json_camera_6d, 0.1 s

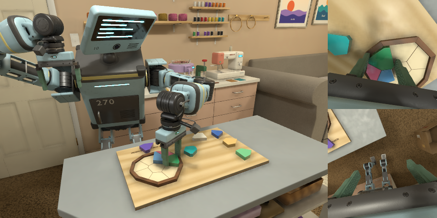R -381 -88 718, 3 94 35, -98 10 -18, 110. L 29 174 681, 3 94 35, -65 29 -71, 59. Camera 1302, -3 -94 -35
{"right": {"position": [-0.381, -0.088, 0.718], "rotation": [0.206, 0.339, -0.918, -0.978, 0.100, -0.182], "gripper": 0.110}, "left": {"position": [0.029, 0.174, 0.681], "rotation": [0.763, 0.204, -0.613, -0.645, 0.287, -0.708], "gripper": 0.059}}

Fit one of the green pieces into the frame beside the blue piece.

{"right": {"position": [-0.381, -0.088, 0.718], "rotation": [0.206, 0.339, -0.918, -0.978, 0.101, -0.182], "gripper": 0.110}, "left": {"position": [0.029, 0.175, 0.681], "rotation": [0.763, 0.204, -0.613, -0.645, 0.288, -0.708], "gripper": 0.074}}
